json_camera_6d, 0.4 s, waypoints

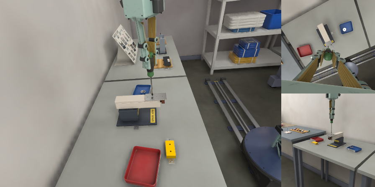R 34 -128 603, 11 80 58, 59 -53 61, 30. Camera 570, -11 -80 -58
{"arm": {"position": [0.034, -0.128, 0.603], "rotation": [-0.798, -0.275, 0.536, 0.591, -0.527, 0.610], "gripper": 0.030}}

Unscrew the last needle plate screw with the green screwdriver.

{"arm": {"position": [0.033, -0.128, 0.603], "rotation": [-0.265, -0.540, 0.798, 0.957, -0.247, 0.151], "gripper": 0.022}}
